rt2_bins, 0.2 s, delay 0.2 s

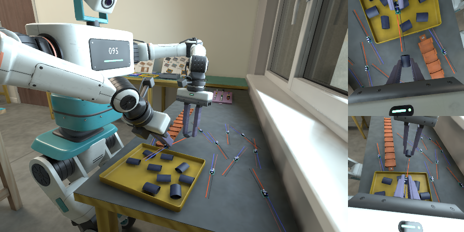R 384 -60 94, 11 68 -72, 99 -17 0, 11. L 412 100 66, -2 -10 -99, -99 17 0, 30. Base. Camera 604 -556 378, -35 87 -34, 92 38 3

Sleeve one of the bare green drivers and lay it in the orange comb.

0 128 128 128 128 128 128 240 128 128 128 128 128 128 200 128 128 133
